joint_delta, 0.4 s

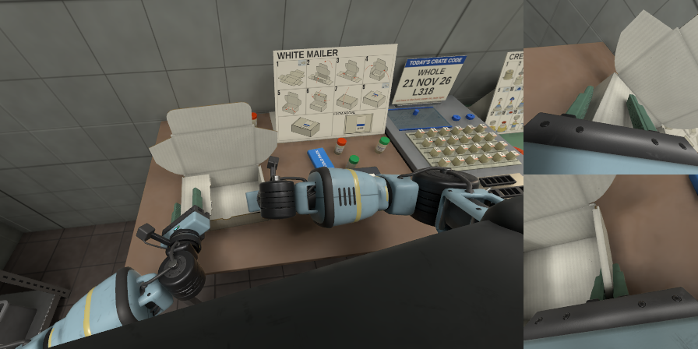R joints 72 32 -82 114 22 -86 -97, 478 -115 828, 55 -4 -83, -5 -100 1, 9. L joints 48 29 -73 113 -40 -74 -63, 496 93 871, 97 -3 -24, 11 -83 55, 61. Torso joints 458. Base. Head -15 52. Camera 154 -20 1368, 60 -16 -79, -26 -97 0

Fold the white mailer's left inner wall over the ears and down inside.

R499502496501499511493491 L547504482512634465327487 B500500500
